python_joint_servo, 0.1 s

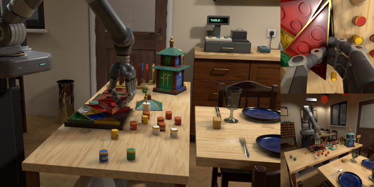R joints -13 37 14 108 -25 44 7, 531 213 97, -2 -1 -100, 96 29 -2, 0, tips 0 -11 175, 30 9 178, 0 9 177, -30 9 178. Torso joints 817. Base. Camera 1417 -949 515, -54 80 -25, 83 56 2
arm.servo_j([-0.228, 0.650, 0.240, 1.885, -0.432, 0.759, 0.118])
arm.gripper.move(0.000)
arm.move_thumb(0.000, -0.011, 0.175)
arm.move_index(0.030, 0.009, 0.178)
arm.move_middle(0.000, 0.009, 0.177)
arm.move_ring(-0.030, 0.009, 0.178)
torso.move(0.817)
base.move(0.000, 0.000, 0.000)

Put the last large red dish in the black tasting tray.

arm.servo_j([-0.247, 0.696, 0.261, 1.850, -0.466, 0.748, 0.053])
arm.move_thumb(0.000, 0.016, 0.160)
arm.move_index(0.030, -0.007, 0.171)
arm.move_middle(0.000, -0.004, 0.171)
arm.move_ring(-0.030, -0.007, 0.171)
